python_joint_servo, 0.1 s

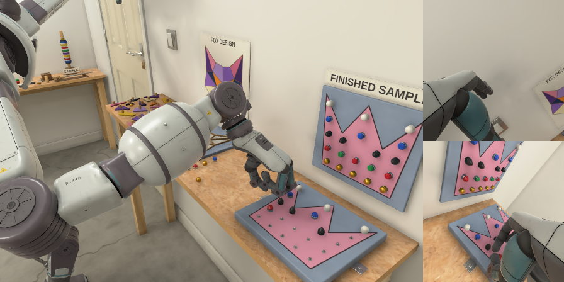R joints 36 63 4 105 30 -94 70, 636 -670 889, 2 1 -100, 44 -90 0, 0, tips 25 45 133, 27 71 134, 9 53 87. L joints 149 46 -72 133 73 -102 80, 560 93 1345, 36 4 -93, -93 1 -36, 119, tips 22 14 152, 30 -130 154, 6 -130 154. Torso joints 410. Base. Camera 249 -1147 1346, 39 80 -46, 89 -45 -3
right.servo_j([0.626, 1.098, 0.063, 1.841, 0.528, -1.647, 1.222])
right.gripper.move(0.000)
right.move_thumb(0.025, 0.045, 0.133)
right.move_index(0.027, 0.071, 0.134)
right.move_middle(0.009, 0.053, 0.087)
left.servo_j([2.593, 0.809, -1.256, 2.319, 1.275, -1.779, 1.402])
left.gripper.move(0.119)
left.move_thumb(0.022, 0.014, 0.152)
left.move_index(0.030, -0.130, 0.154)
left.move_middle(0.006, -0.130, 0.154)
torso.move(0.410)
base.move(0.000, 0.000, 0.000)

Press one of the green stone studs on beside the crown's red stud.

right.servo_j([0.734, 1.041, -0.026, 1.857, 0.495, -1.678, 1.249])
right.gripper.move(0.006)
right.move_thumb(0.024, 0.039, 0.133)
right.move_index(0.026, 0.077, 0.135)
right.move_middle(0.008, 0.054, 0.093)
left.servo_j([2.592, 0.808, -1.257, 2.318, 1.273, -1.778, 1.402])
